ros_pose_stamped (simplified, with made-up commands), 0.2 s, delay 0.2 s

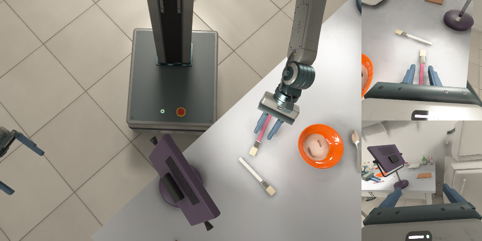R 536 -340 194, 53 83 -18, 83 -55 -6, 110. L 377 315 25, 66 -31 -69, -42 -91 0, 34. Camera 578 66 1030, -22 -1 -97, -4 100 0
right_pose: {position: {x: 0.5356, y: -0.3403, z: 0.1943}, orientation: {x: -0.686, y: -0.348, z: -0.553, w: 0.321}}
right_gripper: {position: 0.1100}
left_pose: {position: {x: 0.3766, y: 0.3146, z: 0.0246}, orientation: {x: 0.896, y: -0.198, z: 0.388, w: 0.085}}
left_gripper: {position: 0.0336}

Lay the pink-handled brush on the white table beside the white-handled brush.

right_pose: {position: {x: 0.5352, y: -0.3403, z: 0.1945}, orientation: {x: -0.685, y: -0.349, z: -0.553, w: 0.321}}
left_pose: {position: {x: 0.3772, y: 0.3137, z: 0.0183}, orientation: {x: 0.896, y: -0.199, z: 0.387, w: 0.085}}
left_gripper: {position: 0.0000}
